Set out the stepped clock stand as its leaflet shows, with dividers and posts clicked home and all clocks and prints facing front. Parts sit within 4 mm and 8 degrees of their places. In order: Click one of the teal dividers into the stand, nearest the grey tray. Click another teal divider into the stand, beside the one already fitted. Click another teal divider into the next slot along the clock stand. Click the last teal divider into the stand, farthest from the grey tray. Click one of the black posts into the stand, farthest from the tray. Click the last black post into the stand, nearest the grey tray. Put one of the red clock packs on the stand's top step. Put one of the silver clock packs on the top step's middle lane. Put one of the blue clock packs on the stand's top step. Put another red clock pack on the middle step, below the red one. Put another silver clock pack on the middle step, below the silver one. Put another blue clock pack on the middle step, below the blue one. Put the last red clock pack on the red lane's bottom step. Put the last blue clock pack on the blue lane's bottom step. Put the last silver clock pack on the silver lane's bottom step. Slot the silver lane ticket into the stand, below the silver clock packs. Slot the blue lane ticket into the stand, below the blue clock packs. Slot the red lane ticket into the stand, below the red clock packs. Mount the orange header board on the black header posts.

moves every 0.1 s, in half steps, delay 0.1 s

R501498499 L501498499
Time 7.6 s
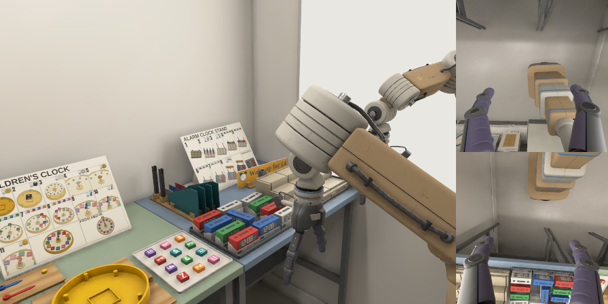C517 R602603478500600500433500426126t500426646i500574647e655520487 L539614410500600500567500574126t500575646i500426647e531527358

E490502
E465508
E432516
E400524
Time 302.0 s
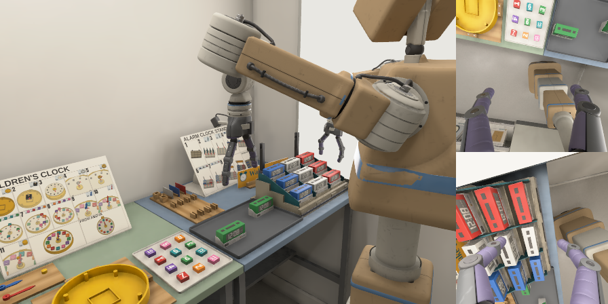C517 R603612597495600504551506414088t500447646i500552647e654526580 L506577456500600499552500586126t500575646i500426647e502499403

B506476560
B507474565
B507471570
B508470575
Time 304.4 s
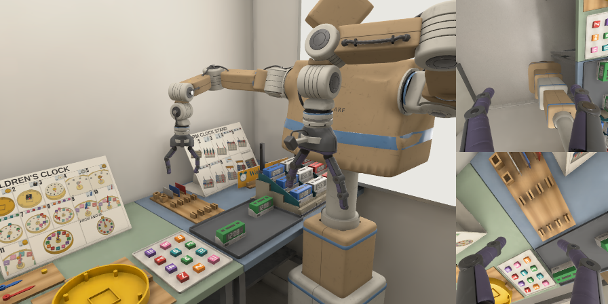C517 R449612562494600497598506517088t500447646i500552647e482526604 L546577420500600500439500579126t500575646i500426647e594499398

hold
hold
hold
hold
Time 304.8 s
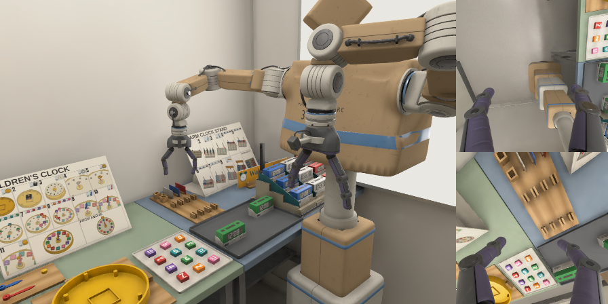C517 R448612560494600497598506518088t500447646i500552647e482526603 L546577420500600500438500578126t500575646i500426647e594499398

hold
R502500500 L504500499
R504510499e498530498 L504512499e496516501
R504526499e498558498 L504530499e496532501
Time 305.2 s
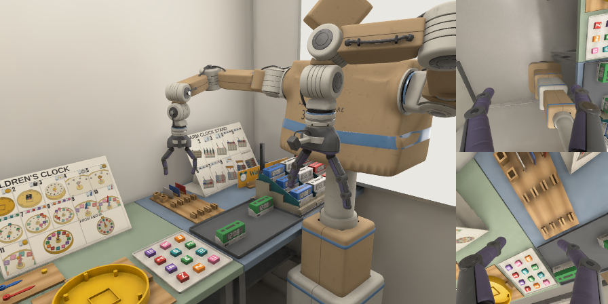C517 R447613560494600497598506518088t500447646i500552647e482529603 L546577420500600500438500579126t500575646i500426647e594500398

R504542501e498566498 L504542499e496542501
R502546500e497564496 L504546499e496546501
R504544499e497560496 L504546499e496548501
R504538499e497552496 L504540501e496544501
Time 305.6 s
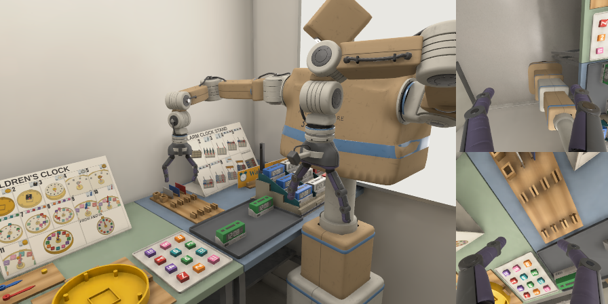C517 R447623560494600497598506518088t500447646i500552647e482543603 L546587420501600500438501579126t500575646i500426647e594510398

R504530499e497540496 L504532501e496536503
R504518499e497530496 L504518499e499526504
hold
hold
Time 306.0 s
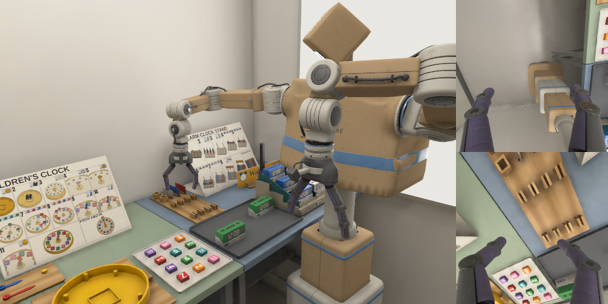C517 R448629560494600497598506518088t500447646i500552647e482549604 L546593420501600500438500579126t500575646i500426647e594515398

hold
hold
R501496504500502500500
R493496521500512500500
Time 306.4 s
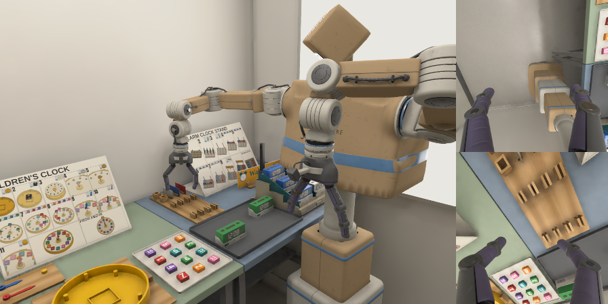C517 R448629560494600497598506518088t500447646i500552647e482549604 L546593420500600500438500579126t500575646i500426647e594516398

R484496543500526498500
R472496564498542498500
R462494580498552498500
R459494586497556496500
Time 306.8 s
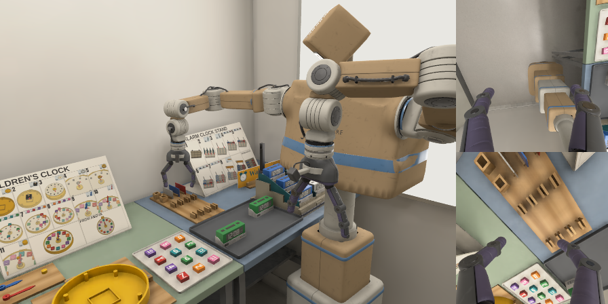C517 R442628571495600497600505494088t500447646i500552647e485549607 L546593420500600500438500579126t500575646i500426647e594516398

R457494588497558496500
R455494587498558498500
R455496587498558500500e485492478 Le498500502
R456502581498558500500e475488467
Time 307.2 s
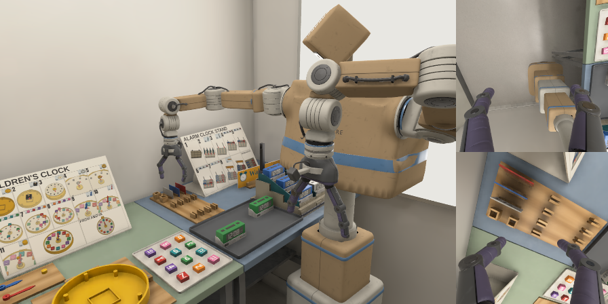C517 R432628590497600495588500453088t500447646i500552647e484548606 L546593420500600500438500579126t500575646i500426647e594516398

R461510570500554500500e467498446
R474528546502532502500e469514450
R487546524502512502500e479522460
R497546508e488526471
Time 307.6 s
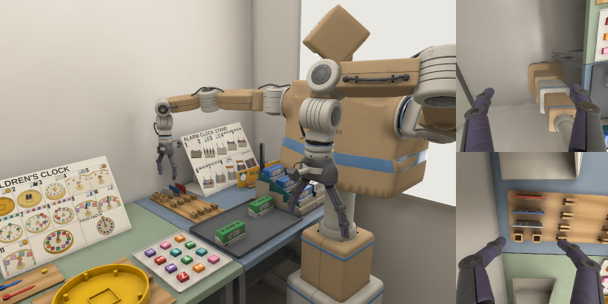C517 R425633603497600495569499428088t500447646i500552647e478550597 L546593420500600500438500579126t500575646i500426647e594515398

R500534502e493522481
R504516499e497512492
Re499508494
hold
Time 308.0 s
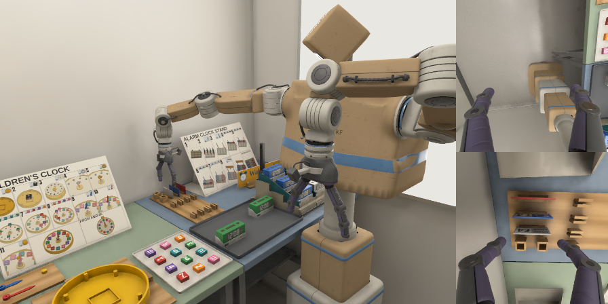C517 R424640604496600496569499427088t500447646i500552647e477552596 L546593420500600500438500579126t500575646i500426647e594515398

hold
hold
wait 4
R505496495
hold
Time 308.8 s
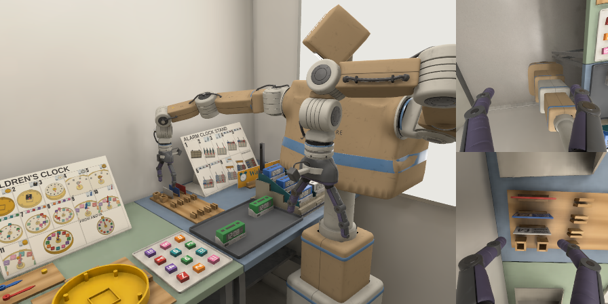C517 R424640604496600496569500427088t500447646i500552647e477552596 L546593420501600500438500579126t500575646i500426647e594515398

hold
hold
R508510499
R510526501500498502500
R508526501
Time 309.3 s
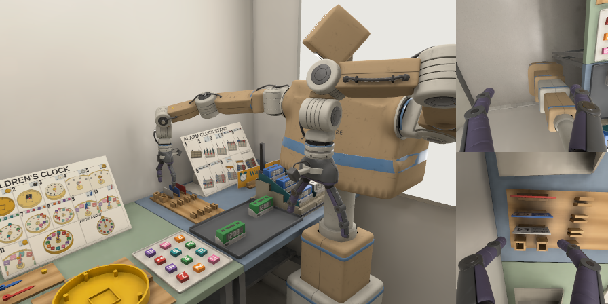C517 R424641604496600496569500427088t500447646i500552647e478553596 L546593420500600500438500579126t500575646i500426647e594515398

R506520499
R504518499
R506518499
hold
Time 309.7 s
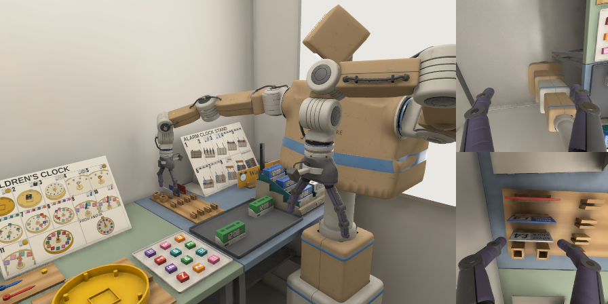C517 R425647604496600496569500428088t500447646i500552647e478556595 L546593420500600500438500579126t500575646i500426647e594515398

hold
R504496499
hold
hold
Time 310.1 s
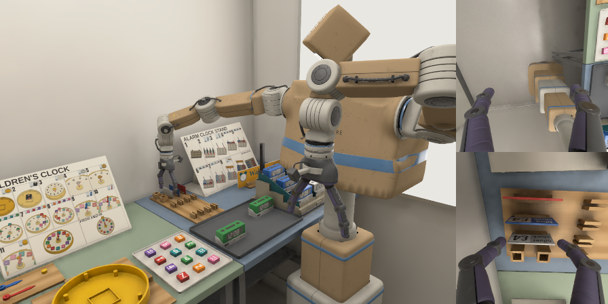C517 R425649604496600496569500428088t500447646i500552647e478557595 L546593420500600500438500579126t500575646i500426647e594515398

Rt500507500i500495500
hold
Ri500495500
Rt500502500i500495500
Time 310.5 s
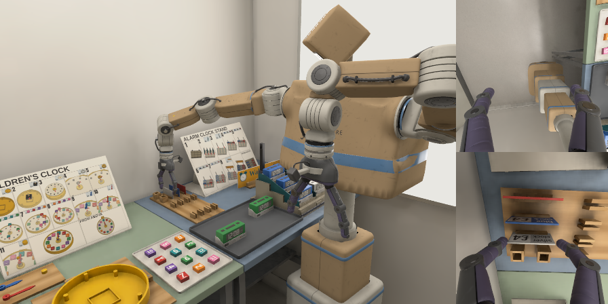C517 R424649604496600496569500428079t500453646i500548647e478557594 L546593420501600500438500579126t500575646i500426647e594515398

Rt500496500i500499500
Rt500500501i500494500
Rt500505500i500490500
Rt500509499i500486499
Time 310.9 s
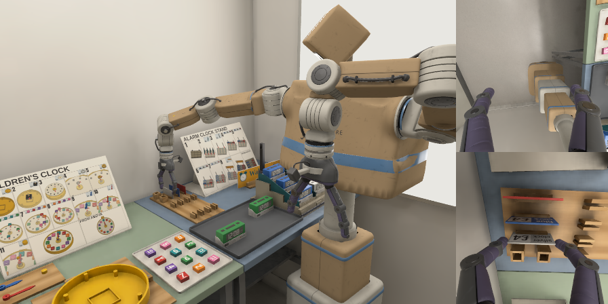C517 R424649604496600496569500428078t500451647i500546647e478557594 L546593420501600500438500579126t500575646i500426647e594515398

Rt500509499i500487499
Ri500487499
hold
hold
R506484499
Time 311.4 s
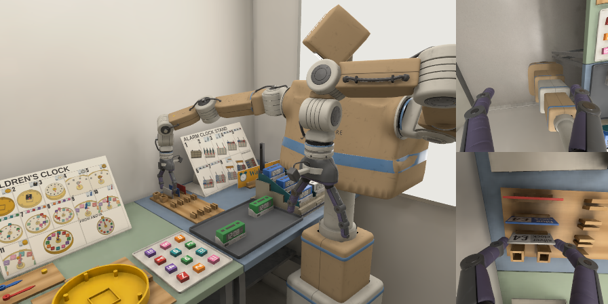C517 R424649604496600496569500428075t500453646i500544647e478557594 L546593420501600500438500579126t500575646i500426647e594515398

R506468499
R506452499
R506440497
R506422497
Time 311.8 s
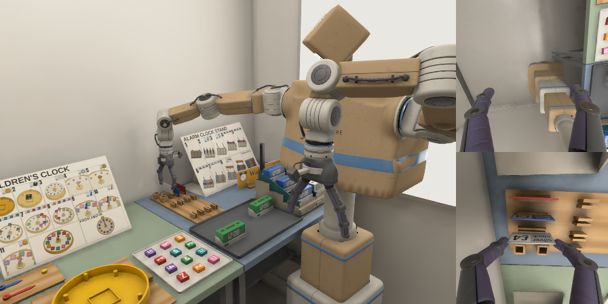C517 R424642604495600496569500428075t500453646i500544647e478554597 L546593420501600500438500579126t500575646i500426647e594515398

R508404497
R508396497e500448500
R511398490e504440497
R520414467500502500500e516442516
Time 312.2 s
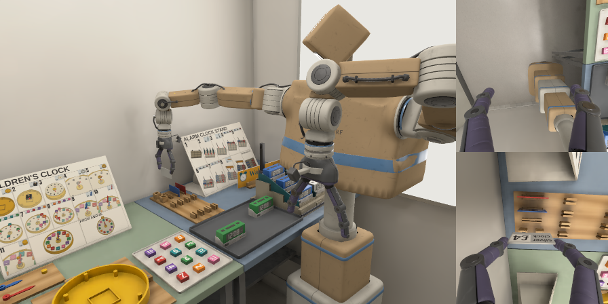C517 R424622604495600496570500428075t500453646i500544647e480544600 L546593420501600500438500579126t500575646i500426647e594515398

R532436441500502502500e526454531
R544464421502502502500e524476529
R551484410502504502500e514486516
R550492407500504502500e504490503
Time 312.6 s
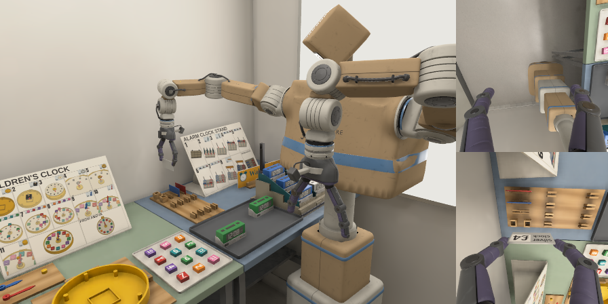C517 R432611587492600497568503427075t500453646i500544647e486535608 L546593420501600500438500579126t500575646i500426647e594515398

R548494407498502502500
R548494405498502502500
R548494405498504502500
R548492405500504502500t500510499i500488498
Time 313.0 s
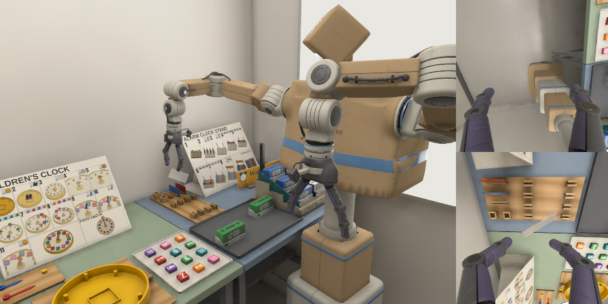C517 R440610570490599498567505426059t500459646i500535646e486534607 L546593420501600500438500579126t500575646i500426647e594515398

R548492407500502502500t500510499i500490499
R540494422t500505500i500497501
R521498463t500504501i500498502
R509500491t500503501i500498501
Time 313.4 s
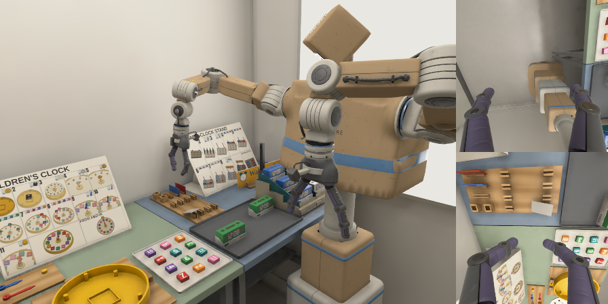C517 R448609553488599499565508425043t500468645i500527646e482529599 L546593420501600500438500579126t500575646i500426647e594515398

R504498499t500504501i500496501
R504496499498500500500t500505500i500495500 L504498501
Rt500505500i500495500
Rt500505500i500495500
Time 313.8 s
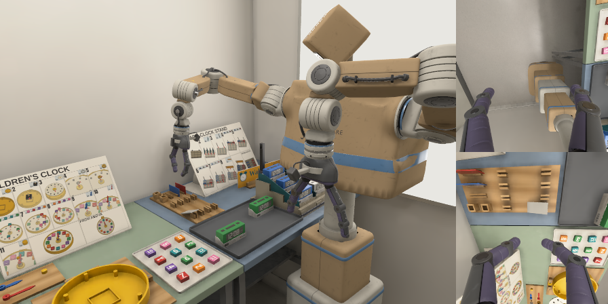C517 R449609553488599498565506424033t500473646i500523647e482529599 L546593420500600500438500579126t500575646i500426647e594515398

Rt500505500i500495500
Rt500505500i500495500
Rt500505500i500495500
Rt500505500i500495500
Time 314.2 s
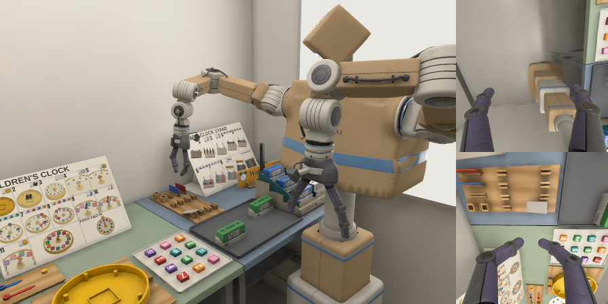C517 R449609552488599498565506425022t500479646i500518647e482529599 L546593420501600500438500579126t500575646i500426647e594515398

Rt500505500i500495500
Rt500505500i500495500
Rt500505500i500495500
Rt500505500i500495500
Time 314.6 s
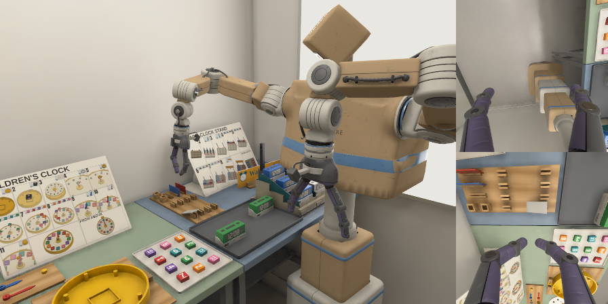C517 R449609553488599498565506425010t500485646i500512647e482529599 L546593420501600500438500579126t500575646i500426647e594515398

Rt500505500i500495500
Rt500505500i500495500
Rt500501500i500501500
R504504501502488500500t500485500i500517500
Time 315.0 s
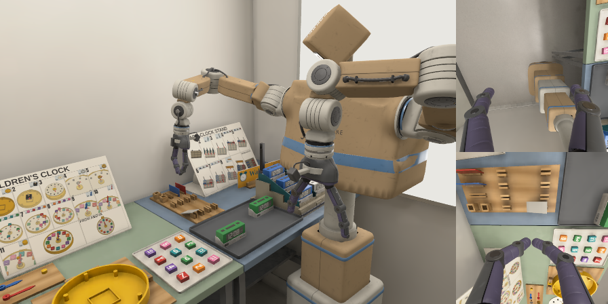C517 R449609553488599498565506425000t500491646i500507647e482529599 L546593420501600500438500579126t500575646i500426647e594515398

R505516505502472500500t500475500i500527500
R505530509502456498500
R507538509504446497500
R508542511504438497500
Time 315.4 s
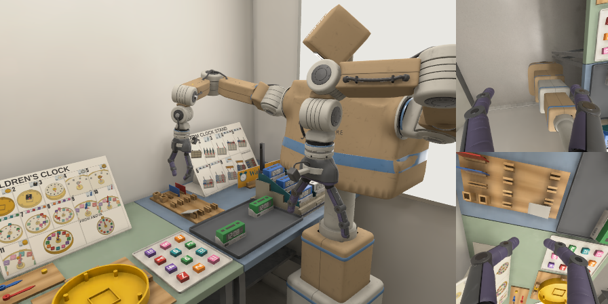C517 R449616554490599497585507448048t500467646i500532647e481532600 L546593420500600500438500579126t500575646i500426647e594515398

R508542511504436497500
R508542511504436497500
R507542509504436497500e494528499
R508542511504436497500e494534499
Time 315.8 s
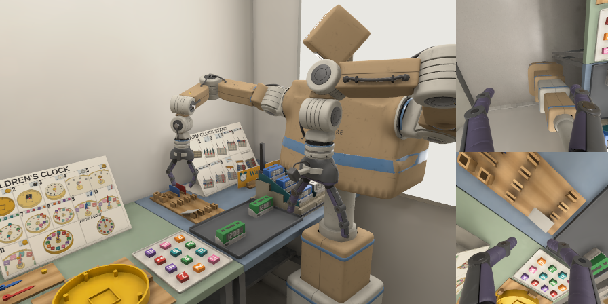C517 R450625556494600496599505487051t500466646i500534647e481535601 L546593420500600500438500579126t500575646i500426647e594515398

R508542511504436499500e493528493
R508542511504434499500e493522491
R510542511504434497500e492518487
R507538509504442497500e492520489
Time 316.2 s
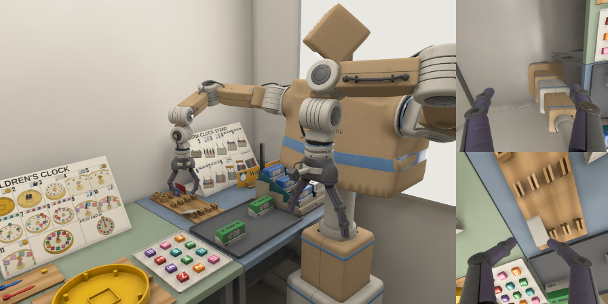C517 R451636559498600498591502541051t500466646i500534647e480542600 L546593420501600500438500579126t500575646i500426647e594515398

R507534507504448499500e492522489
R505526507502458500500
R505518505500468500500
R504510503500480500500
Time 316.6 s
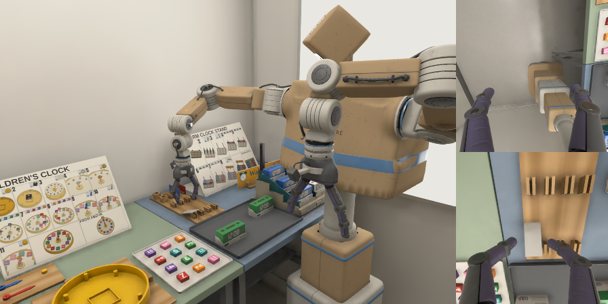C517 R452642560500600499575500566051t500466646i500534647e479545599 L546593420500600500438500579126t500575646i500426647e594515398

hold
hold
R504496499
hold
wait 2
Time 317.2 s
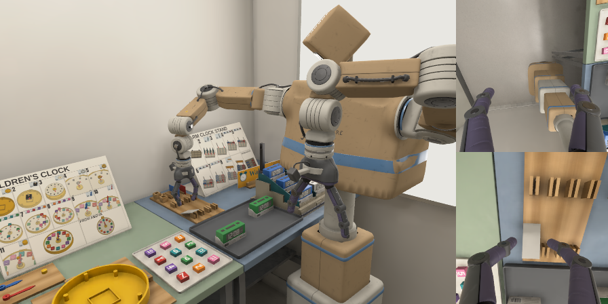C517 R452643561500600499571500570051t500466646i500534647e479545599 L546593420501600500438500579126t500575646i500426647e594516398

hold
hold
R502498502
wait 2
R502514500502500500500
R502530500e492520483 Le494500503
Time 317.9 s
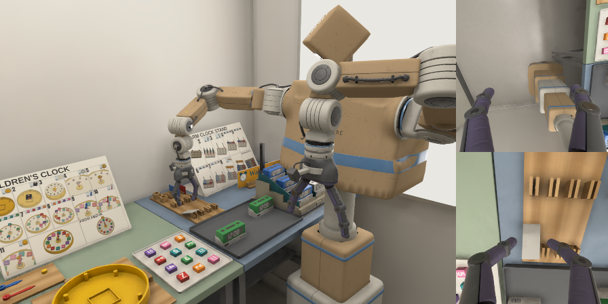C517 R452644561500600500571500570051t500466646i500534647e479546599 L546593420500600500438500579126t500575646i500426647e594516398

R502532500500498500500
R502528500
R502520500
R504514499
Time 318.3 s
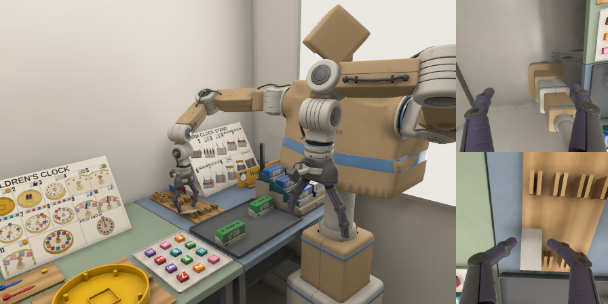C517 R451651561501600500570500571051t500466646i500534647e478549596 L546593420501600500438500579126t500575646i500426647e594515398

R504512499
R502510500
R502506500
hold
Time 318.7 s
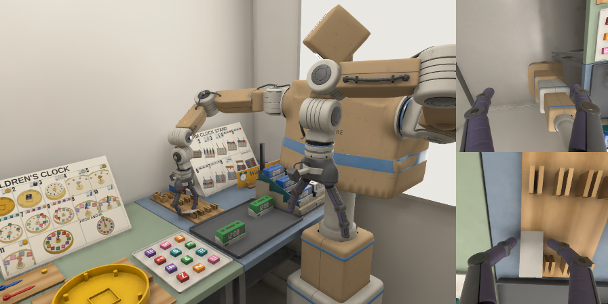C517 R451655561500600500570500571051t500466646i500534647e477551595 L546593420500600500438500579126t500575646i500426647e594515398

hold
hold
Rt500505500i500494500
hold
Rt500505500
